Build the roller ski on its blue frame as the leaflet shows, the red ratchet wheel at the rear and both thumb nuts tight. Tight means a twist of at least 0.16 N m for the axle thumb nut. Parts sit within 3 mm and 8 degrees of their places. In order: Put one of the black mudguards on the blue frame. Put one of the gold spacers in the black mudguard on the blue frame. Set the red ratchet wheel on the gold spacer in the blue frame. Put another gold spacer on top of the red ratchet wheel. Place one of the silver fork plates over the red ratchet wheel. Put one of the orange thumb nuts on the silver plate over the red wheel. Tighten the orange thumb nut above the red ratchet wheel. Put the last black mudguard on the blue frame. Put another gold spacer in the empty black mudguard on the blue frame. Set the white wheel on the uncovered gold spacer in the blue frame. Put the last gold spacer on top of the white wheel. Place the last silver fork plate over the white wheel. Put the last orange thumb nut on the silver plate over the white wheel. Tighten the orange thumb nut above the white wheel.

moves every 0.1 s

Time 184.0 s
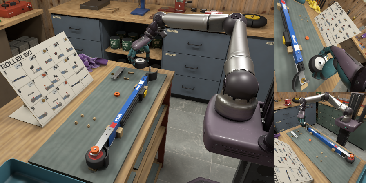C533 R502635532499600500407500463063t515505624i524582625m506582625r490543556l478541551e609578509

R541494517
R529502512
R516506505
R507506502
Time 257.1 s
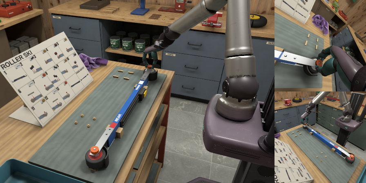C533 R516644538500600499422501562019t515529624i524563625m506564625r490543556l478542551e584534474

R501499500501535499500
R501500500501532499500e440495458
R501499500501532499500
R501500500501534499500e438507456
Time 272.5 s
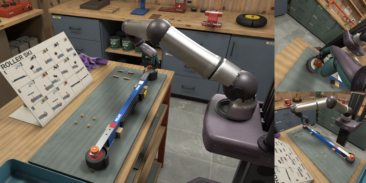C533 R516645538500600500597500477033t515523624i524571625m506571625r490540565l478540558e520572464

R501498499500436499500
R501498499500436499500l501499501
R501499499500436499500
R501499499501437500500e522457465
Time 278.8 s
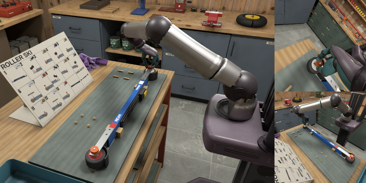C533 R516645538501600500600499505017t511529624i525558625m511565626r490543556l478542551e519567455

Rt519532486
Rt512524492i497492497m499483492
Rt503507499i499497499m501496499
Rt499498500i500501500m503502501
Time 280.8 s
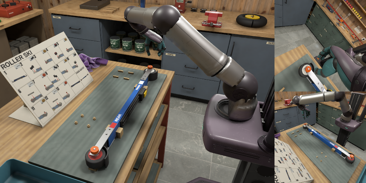C533 R521624536501600500600499504038t515520625i523573625m506574625r490540566l479539560e525557451

R506482498
hold
hold
hold
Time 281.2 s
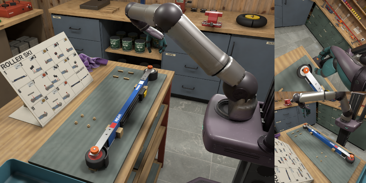C533 R522621536501600500600499504038t515520625i523573625m506574625r490540566l479539560e526555451

hold
hold
hold
hold
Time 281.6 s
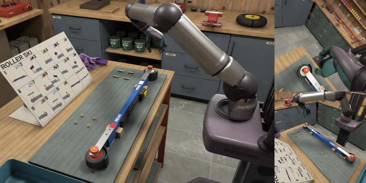C533 R522621536501600500600499504038t515520625i523573625m506574625r490540566l479539560e526555451

hold
hold
hold
hold
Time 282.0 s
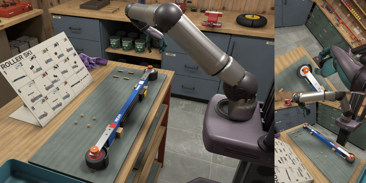C533 R522621536501600500600499504038t515520625i523573625m506574625r490540566l479539560e526555451

done
